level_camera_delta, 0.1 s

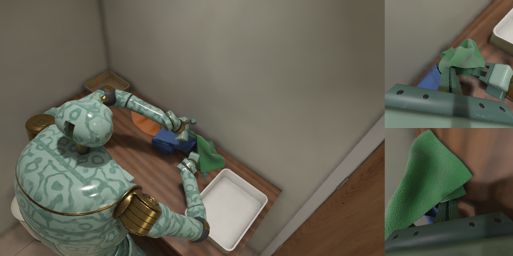R 147 1222 853, 30 65 70, -23 76 -60, 4. L 120 1098 910, 62 75 24, -8 36 -93, 2. Base. Camera 1249, 8 75 66, 99 -10 0

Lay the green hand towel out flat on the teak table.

R500500500500500500502 L500500500500500500498 B500500500
